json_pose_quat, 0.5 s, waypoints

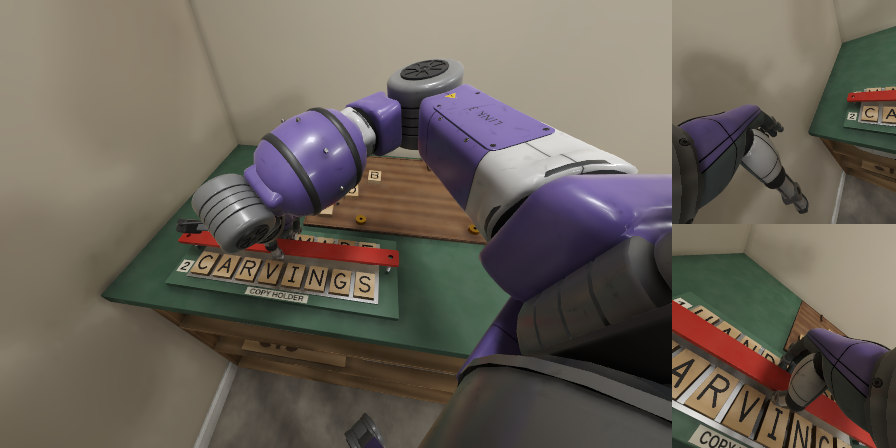R 444 -154 71, -2 -1 -100, 65 -76 0, 31, tips 14 23 124, 23 69 125, 6 69 125, -10 43 56. L 445 221 247, 0 0 -100, -100 0 0, 96, tips 15 12 123, 21 -106 124, 4 -106 125, -13 -107 122. Base. Head -40 47. Camera 152 -51 448, 52 -44 -73, -64 -76 0
{"right": {"position": [0.444, -0.154, 0.071], "rotation": [0.003, 0.938, 0.347, -0.010], "gripper": 0.031, "thumb": [0.014, 0.023, 0.124], "index": [0.023, 0.069, 0.125], "middle": [0.006, 0.069, 0.125], "ring": [-0.010, 0.043, 0.056]}, "left": {"position": [0.445, 0.221, 0.247], "rotation": [0.001, 0.707, -0.707, -0.001], "gripper": 0.096, "thumb": [0.015, 0.012, 0.123], "index": [0.021, -0.106, 0.124], "middle": [0.004, -0.106, 0.125], "ring": [-0.013, -0.107, 0.122]}, "base": [0.000, 0.000, 0.000], "head": [-0.701, 0.822]}

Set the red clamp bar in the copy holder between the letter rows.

{"right": {"position": [0.444, -0.153, 0.065], "rotation": [0.006, 0.938, 0.347, -0.016], "gripper": 0.016, "thumb": [0.016, 0.045, 0.118], "index": [0.022, 0.058, 0.122], "middle": [0.006, 0.059, 0.122]}, "left": {"position": [0.445, 0.222, 0.247]}}
